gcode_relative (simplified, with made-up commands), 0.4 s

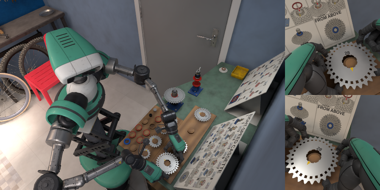R 527 -291 18, 23 36 -90, 84 -54 -1, 41, tips 15 8 117, 15 85 118, 6 44 75, -10 40 66, -22 39 59. L 575 -216 17, -25 -36 -90, -84 54 1, 41, tips 15 -8 118, 15 -85 117, 6 -44 74, -9 -40 66, -21 -39 60. Base. Camera 609 -644 995, -21 64 -74, 97 20 -10

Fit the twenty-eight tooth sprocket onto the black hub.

T1 G91 G1 X2.6 Y3.9 Z4.1 A1.2 B0.8 C0.0 S40.9
T2 G91 G1 X-2.5 Y-2.7 Z3.9 A0.3 B1.4 C-0.1 S41.4
T2 M100 (thumb) -0.2 0.2 -1.1
